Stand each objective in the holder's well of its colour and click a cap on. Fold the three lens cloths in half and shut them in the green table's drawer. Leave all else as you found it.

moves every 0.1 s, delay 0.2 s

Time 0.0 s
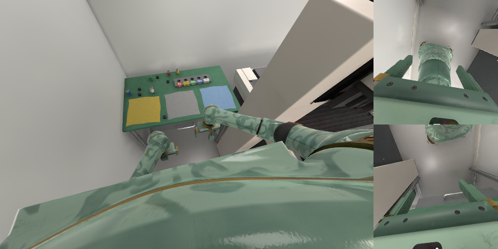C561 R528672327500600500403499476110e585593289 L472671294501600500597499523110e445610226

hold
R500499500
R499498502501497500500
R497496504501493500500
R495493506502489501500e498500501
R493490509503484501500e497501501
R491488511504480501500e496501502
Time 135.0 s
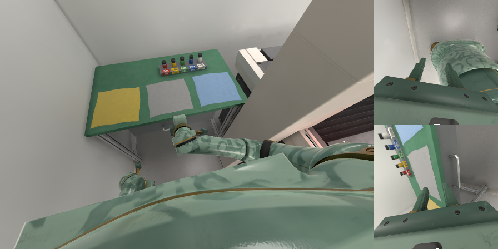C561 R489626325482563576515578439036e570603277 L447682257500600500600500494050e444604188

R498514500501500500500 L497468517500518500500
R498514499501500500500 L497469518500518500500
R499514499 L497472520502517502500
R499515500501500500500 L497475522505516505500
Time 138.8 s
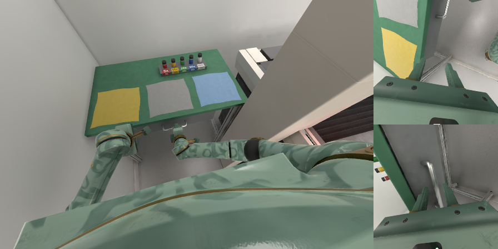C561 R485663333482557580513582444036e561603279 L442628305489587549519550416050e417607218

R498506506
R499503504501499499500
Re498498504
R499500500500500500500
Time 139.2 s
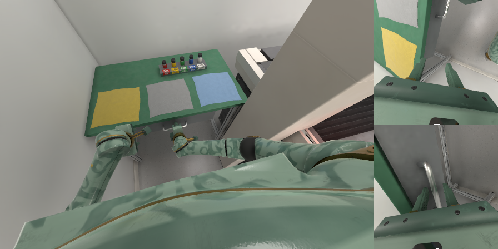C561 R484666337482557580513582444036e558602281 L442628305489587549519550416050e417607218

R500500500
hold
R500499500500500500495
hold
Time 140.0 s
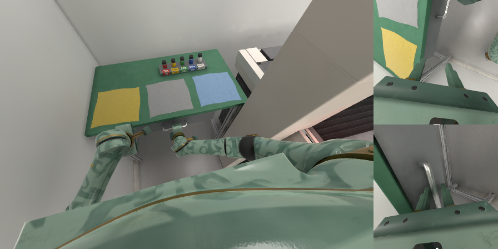C561 R483666337482557580513582444026e557602282 L442628305489587549519550416050e417607218

R500499500500500500495
hold
R500500500500500500495
hold
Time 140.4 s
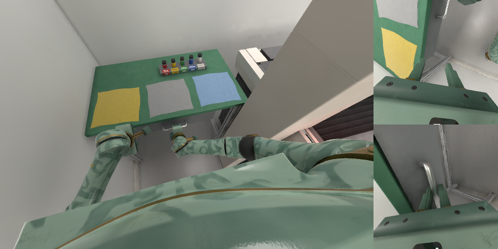C561 R483666337482557580513582444016e557602282 L442628305489587549519550416050e417607218

R501501499500500500497
hold
R501501499500500500497
R501501499499500500497
R501501499499500500497
R501501499500500500505
hold
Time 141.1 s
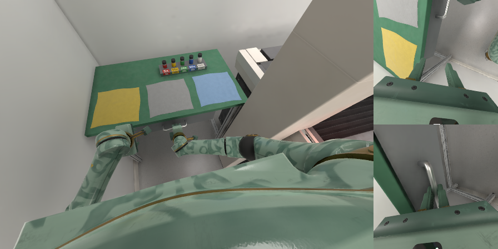C561 R483666338482557580513582445012e557602282 L442628305489587549519550416050e417607218

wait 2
R501501496499500500500
R502501492
R504501485497500500500
R505501479495500499500 L501499499
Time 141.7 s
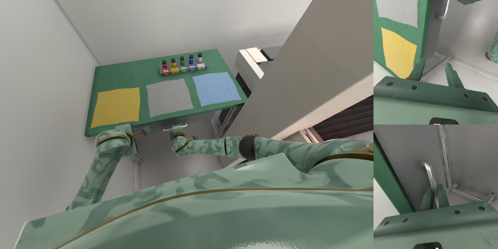C562 R483666337482557580513582444012e557602282 L442628305489587549519550416050e417607218

R507501473494500499500
R507501473493500499500
R506501477492500499500
R505501480491501498500e507501497
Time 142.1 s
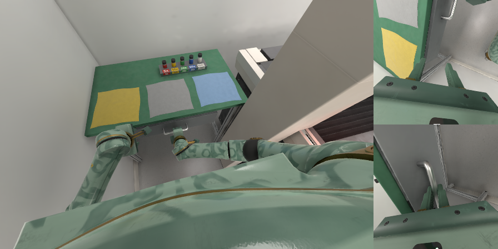C561 R485666330482562576514578439012e560603279 L442628305489587549519550416050e417607218

R505502480490501498500
R504502480491500499500
R504502481491500499500
R504502480490500499500
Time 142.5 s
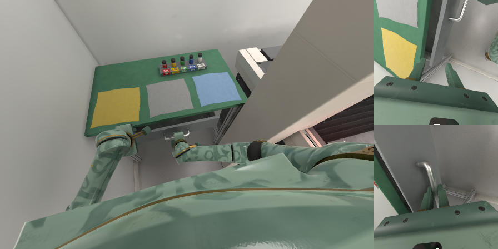C561 R487666321485572568517570430012e564604277 L442628305489587549519550416050e417607218

R505502480490500498500
R505502480491500498500
R505502480491501498500
R504502480491501499500
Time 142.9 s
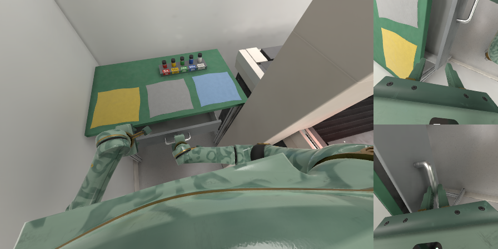C561 R489667314487580558519560422012e566604275 L442628305489587549519550416050e417607218

R504502480490500499500
R504502480490500499500
R505502479490501499500e503501496
R505502479490501498500
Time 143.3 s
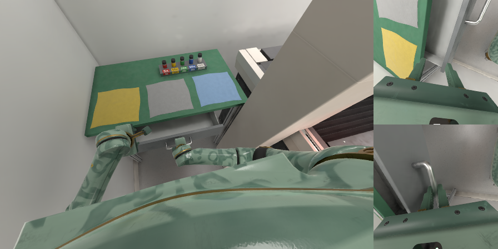C561 R491667306489587548520549415012e567605272 L442628305489587549519550416050e417607218

R504502480491501498500
R504502480491501499500
R504502479490501499500
R504502479490501499500
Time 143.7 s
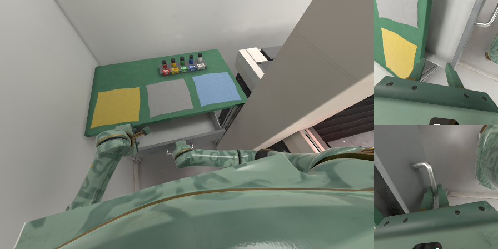C561 R492667299492592538522539410012e568606270 L442628305489587549519550416050e417607218

R504502480491501499500
R504502480491501498500
R504502479490501498500
R504502480490501499500
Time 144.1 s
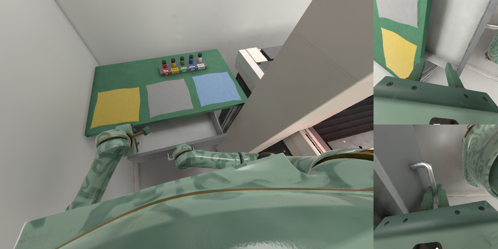C561 R494667291495597525522525406012e569607267 L442628305489587549519550416050e417607218

R504502481491501499500
R503502484493501499500
R502502488495501499500
R501502492496501500500
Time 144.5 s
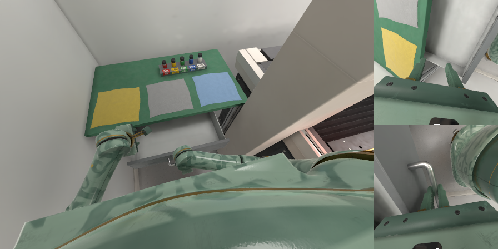C561 R496667283497599512523513404012e569607264 L442628305489587549519550416050e417607218

Re500500502
hold
hold
hold
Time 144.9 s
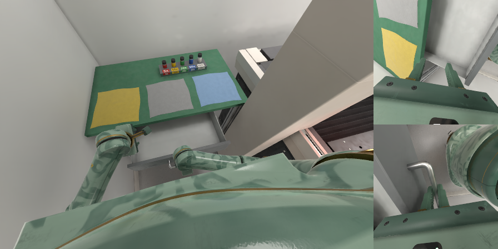C561 R496667281498600508523509403012e569608264 L442628305489587549519550416050e417607218

R500500500500500500500
hold
hold
hold
R500500500500500500512
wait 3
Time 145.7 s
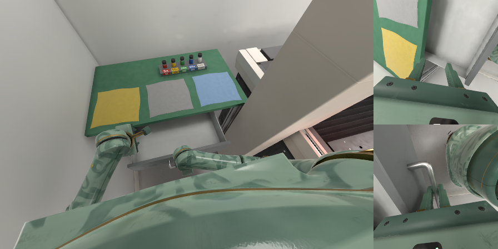C561 R497667281498600508524508403024e569607264 L442628305489587549519550416050e417607218

R500499499 L500500501
R500497499500501500500 L501500504498500499500
R500492498 L503501509496500499500
R500485499 L505502516494499499500
R500480500 L507503522492499498500
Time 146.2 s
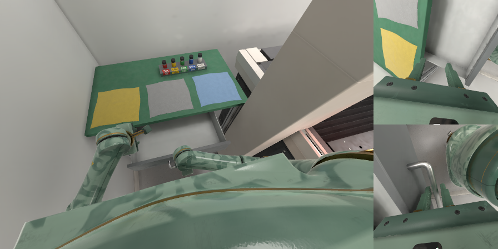C561 R497666281498600508523508403024e569608264 L442628306489588547520548415050e418607219

R500475500 L508503527490499497500
R499473502 L509503530488500497500
R499474504501501500500 L509502531488500497500
R498476507503501500500 L510502530489499497500
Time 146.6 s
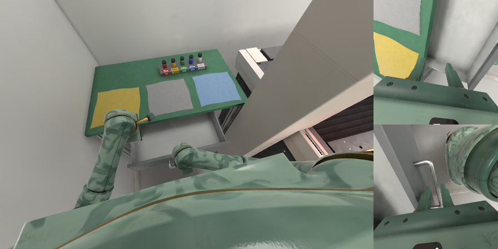C561 R497657280498600508523509403024e569608262 L445630316491593536522537410050e426608232

R497479511506500501500 L510502530489499497500
R496481516508500502500 L509502530489499497500
R496483519509500502500 L509502531489500497500
R495484520510501502500 L508502530489499497500
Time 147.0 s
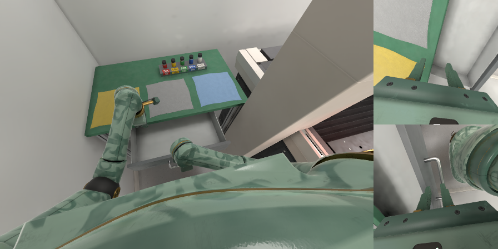C561 R496648284497599514522514404024e567608262 L449631329495598519523519405050e436603250

R495486518509501502500 L508502526491499497500
R496489514507500502500 L506501521493499498500
R498492509505500501500 L503500514496500499500
R499495506503500501500 L502499508498500499500
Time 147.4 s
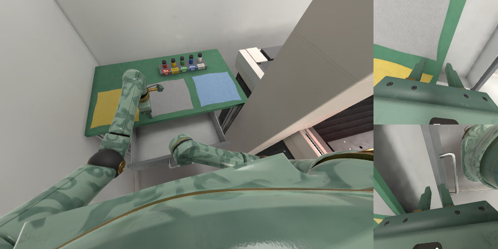C561 R494642292494596526520527406024e566608264 L453632341499600503525503403050e440593267

hold
hold
hold
hold
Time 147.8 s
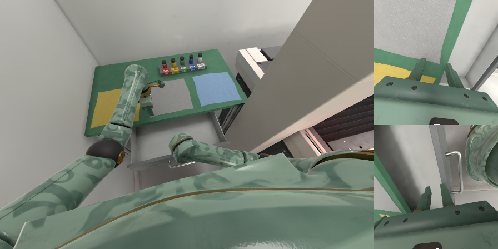C561 R493640294493595530520531407024e566607266 L454632344500600500525500403050e441587273

hold
L499500500
hold
hold
L500500500
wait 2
R500500504
R500500517501501498500
R501499537502502495500e487497513
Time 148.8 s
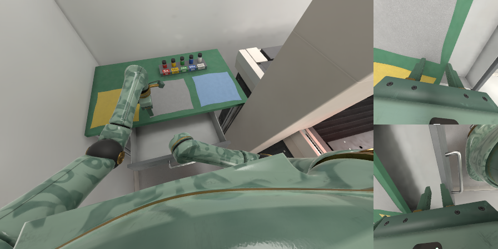C561 R493640294493595530520531407024e566607266 L454632344500600500525500403050e441587273

R502497557502503493500e480495518
R504494571501503492500e475492524
R508491578499503492500e471489528
R511488577495503494500e468486529
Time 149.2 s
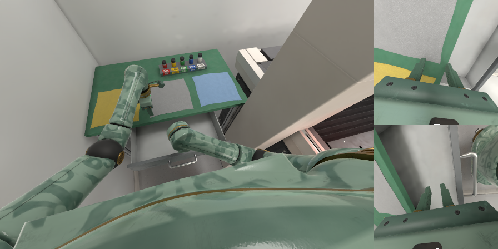C561 R494640309499595532520531407024e561606271 L454632344500600500525500403050e441587273

R512487570491502496500e467482530
R510488557488500499500e468479528
R505489543486498503500e471478525
R500491529486497505500e475479521
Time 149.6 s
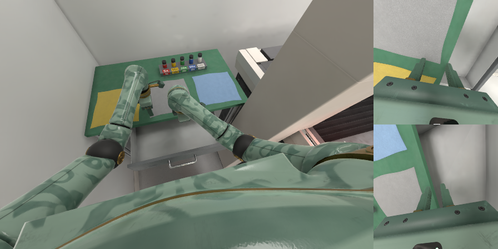C561 R498636340510597524519522404024e548600283 L454632344500600500525500403050e441588273

R496494518488496506500e480482516
R495496510491496505500e485487510
R496497504495497504500e492492505
Re497497501
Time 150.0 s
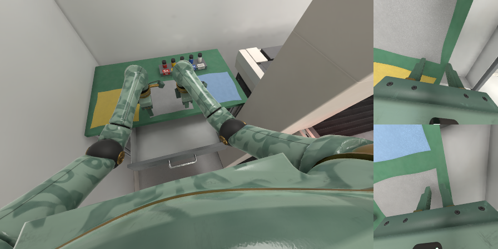C562 R499633354504600504522503402024e538591293 L454632344500600500525500403050e441588273

hold
hold
hold
hold
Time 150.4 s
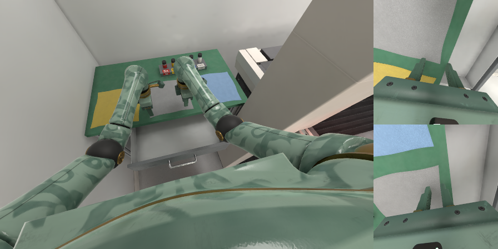C561 R498632355500600500525500403024e535589294 L454632344500600500525500403050e441587273

B502500500
B506500500
B510500500
B514500500
B517499499
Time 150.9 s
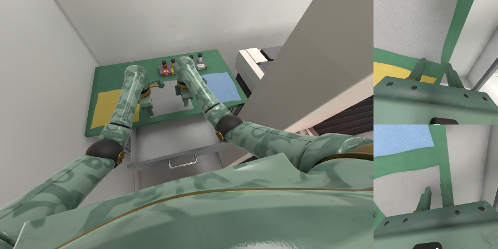C561 R498632355500600500524500403024e535589295 L454632344500600500525500403050e441587274

B520499499
B523499499
B524500500
B524500500
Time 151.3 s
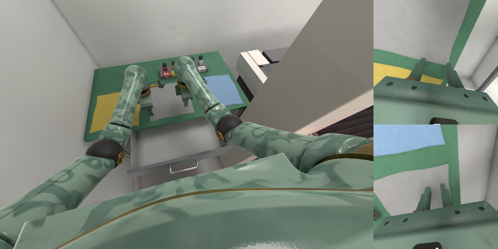C561 R498632355500600500524500403024e535589294 L454632344500600500525500403050e441587273

B524500499
B523499499
B521499500
B518500500
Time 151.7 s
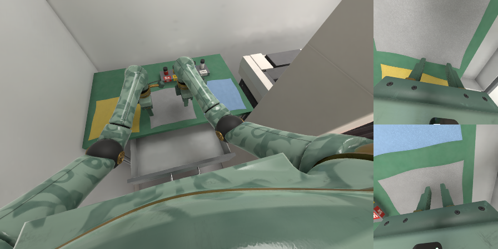C561 R498632355500600500524500403024e535589294 L454632344500600500525500403050e441587273

B514500499
B510500499
hold
hold
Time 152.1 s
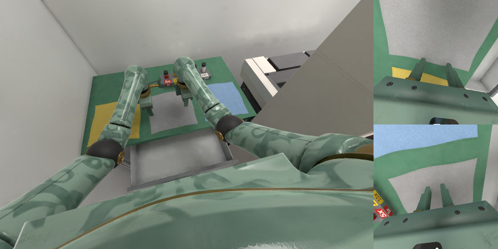C562 R498632355500600500524500403024e536589294 L454633344500600500525500403050e441587273

hold
hold
hold
R500501500500500500526 L501501500
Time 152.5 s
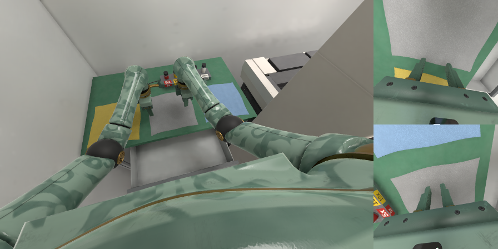C561 R498632355500600500524500403024e535589294 L454632344500600500525500403050e441587273

R501503500 L501503500
R502506501 L502506501
R503510501 L502509502
R503512502 L504512502
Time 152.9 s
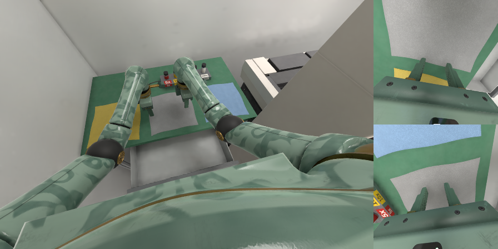C561 R498633355500600500524500403050e536589294 L454633344500600500525500403050e441587273

R503514502 L505514502
R503512502 L504513502
R503511501 L503511501500501500500
R502507501 L503507501
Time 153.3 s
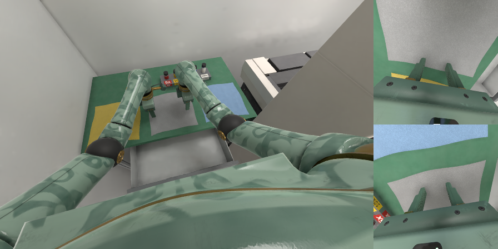C561 R499638356500600500524500403050e537590295 L455638345500600500525500403050e441586274

R501504500 L502504500
R501501500 L501501500
hold
hold
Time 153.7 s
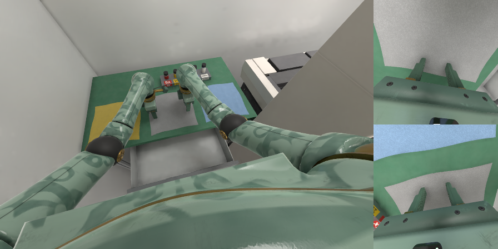C561 R500642356500600500524500403050e539590295 L457642346500600500524500403050e441586275

hold
hold
hold
R499499500
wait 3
R500500499 L500500500
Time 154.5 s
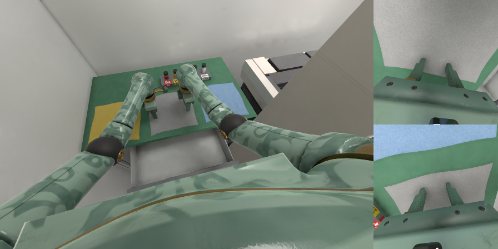C561 R500642356500600500524500403050e539590295 L457642346500600500524500403050e441586275

R500502499 L500501500
R500503500 L500503500
R500503500
R500502500 L500503499
R500503500
R500504500
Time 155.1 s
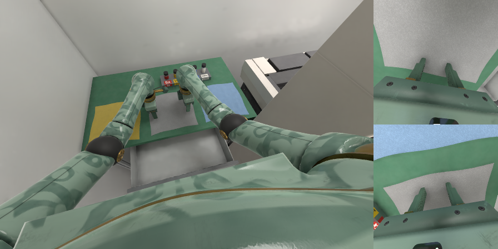C561 R500643357500600500524500403050e539590296 L457642346500600500524500403050e441586275

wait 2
R500504500500500500497 L500503500500500500497
hold
R500503500500500500497 L500503499499500500497
hold
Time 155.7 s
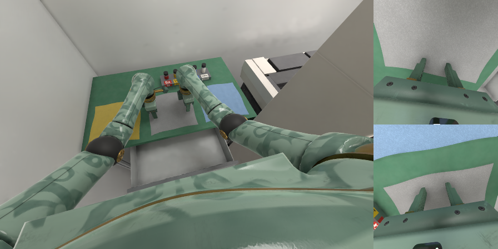C561 R500643357500600500525500403048e539589296 L457642346500600500524500403048e441586275

R500503500500500500497 L500503500500500500497
hold
R501503500500500500497 L500503499500500499497
hold
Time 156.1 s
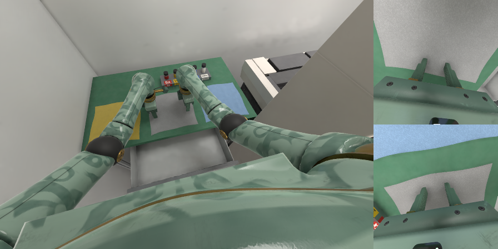C561 R500643357500600500525500403044e539589296 L457642346500600500524500403043e441586275

R501503500500500500497 L500503500499500500497
hold
R500503500500500500497 L500503499500500500497
hold
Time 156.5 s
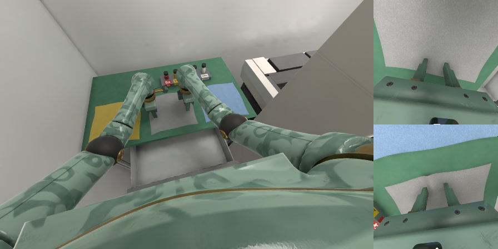C561 R500643357500600500525500403040e539589296 L457642346500600500524500403038e441586275

R501503499500501500497 L500503499499500500497
hold
R501503500500500500497 L500504499500499500497
hold
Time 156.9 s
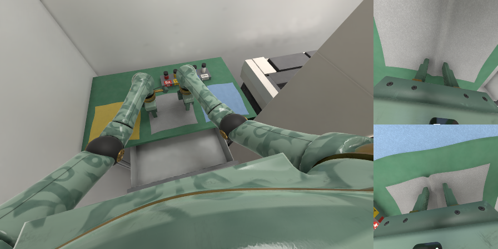C561 R500643357500600500524500403035e539589296 L457642346500600500524500403034e441586275

R500503500500500500497 L500503499499500500497
hold
R500503500500500500497 L500503500500500500497
hold
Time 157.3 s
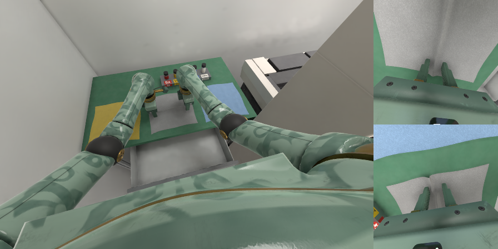C561 R500643357500600500524500403031e539589296 L457642346500600500524500403029e441586275

R501503500500500500497 L500504499500500499497
hold
R501503500500500500497 L500503499499500500497
hold
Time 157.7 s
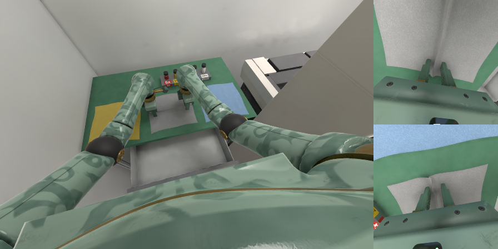C561 R500643357500600500524500403027e539589296 L457642346500600500524500403025e441586275

R501503500500500500497 L500503499500500500497
hold
R500503499500500500497 L500503499499500500497
hold
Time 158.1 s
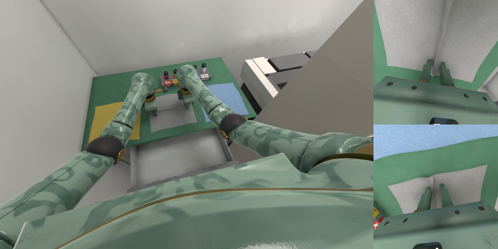C561 R500643357500600500524500403022e539590296 L457642346500600501524500403020e441586275

R500503500500500499497 L500504500500500500497
L500504499
R500503500500500500497 L500503499500500500497
hold
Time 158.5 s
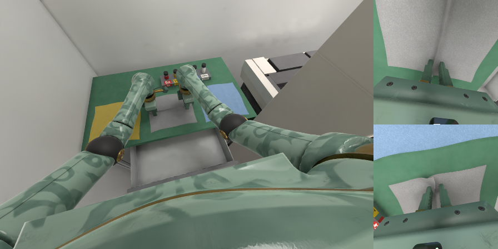C561 R499643357500600500524500403018e539590296 L457642346500600500524501403016e441586275

R501503500500500500497 L500503499499500500497
hold
R501503500500500500497 L500504500500500500497
hold
